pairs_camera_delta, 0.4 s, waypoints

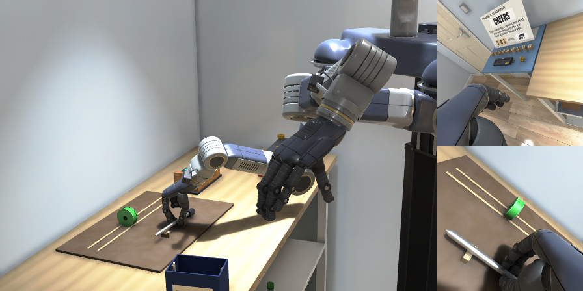R -118 212 1611, 3 96 28, -91 -9 41, 4, tips 15 37 124, 23 56 125, 6 56 125, -10 40 63, -21 39 57. L 123 89 903, 3 96 28, 92 -14 36, 96, tips 15 12 123, 21 -106 124, 4 -106 125, -13 -107 122, -28 -104 102. Base. Camera 682, -3 -96 -28

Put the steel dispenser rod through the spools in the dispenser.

R: position x=+0 y=-10 z=-3 grip=-4 thumb thumb_x=+2 thumb_y=+21 thumb_z=-8 index index_x=-1 index_y=-11 index_z=-4 middle middle_x=-1 middle_y=-9 middle_z=-4 ring ring_x=+0 ring_y=+0 ring_z=-4 little little_x=+0 little_y=+0 little_z=-3 | L: position x=+0 y=+0 z=+0 | base forward=+0 left=+0 turn_left=+0.0
